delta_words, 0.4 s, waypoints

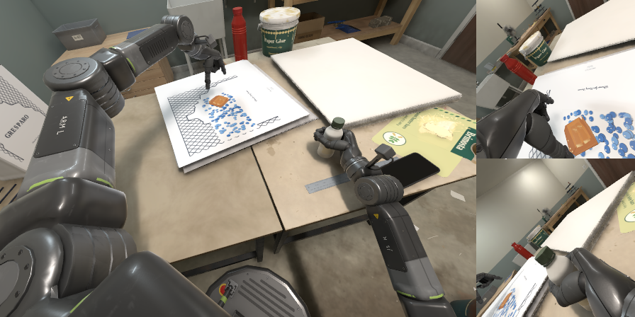R 213 408 398, -75 11 66, 66 0 75, 0, tips 17 40 120, 18 53 121, 4 42 120, -12 48 119, -27 85 110. L -122 345 678, 0 100 1, -52 1 -86, 71, tips 15 12 123, 15 -105 124, 6 -44 76, -10 -40 69, -22 -38 65. Camera 1236, -8 79 61, 100 10 0

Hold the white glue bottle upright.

R up 4 tipaway 0t501530484i502484493m501495498r501495497l500499500 L right 5 up 4 near 8 cw 2 close 13t500489501i499507501m500500499r500500497l501498495
